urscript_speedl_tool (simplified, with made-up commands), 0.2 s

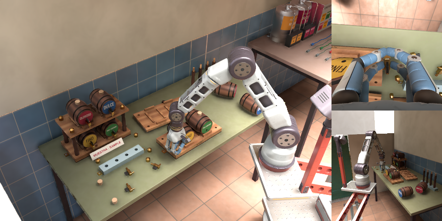R 57 1245 1223, 0 100 0, -71 0 -71, 0, tips 18 -5 143, 18 5 143, -18 14 146, -18 -12 146. Base. Camera 1329, 0 63 78, 100 0 0

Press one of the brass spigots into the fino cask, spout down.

speedl(in_tool([0.145, -0.175, 0.005, -0.01, 0.03, 0.19]), a=5)
rq_move(255)
set_thumb([0.000, -0.071, 0.041])
set_index([0.000, 0.091, 0.069])
set_middle([0.000, 0.082, 0.065])
set_ring([0.000, -0.082, 0.070])
set_base([0.000, 0.000, 0.00])
